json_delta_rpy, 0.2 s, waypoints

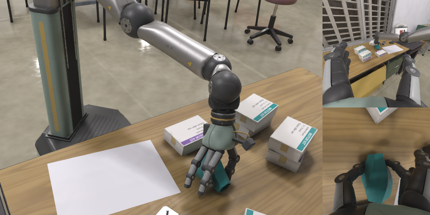R 653 -667 35, 13 -38 -92, -66 -72 20, 42, tips 0 -32 145, 23 89 139, 0 28 146, -23 89 139. L 528 27 368, 19 -98 -7, -98 -18 -5, 126, tips 0 76 145, 23 -74 147, 0 -74 147, -23 -74 147. Camera 577 -1246 646, -12 80 -59, 98 20 7

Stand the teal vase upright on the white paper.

{"right": {"position": {"x": -0.5, "y": 1.0, "z": 4.3}, "rotation": {"roll": 0.0, "pitch": -0.3, "yaw": 0.0}, "grip": 0.22, "thumb": {"thumb_x": 0.0, "thumb_y": 3.9, "thumb_z": -0.7}, "index": {"index_x": 0.0, "index_y": 0.1, "index_z": -0.1}, "middle": {"middle_x": 0.0, "middle_y": -4.9, "middle_z": -1.6}, "ring": {"ring_x": 0.0, "ring_y": 0.1, "ring_z": -0.1}}, "left": {"position": {"x": 0.0, "y": 0.1, "z": 0.0}, "rotation": {"roll": 0.0, "pitch": -0.1, "yaw": 0.0}}}
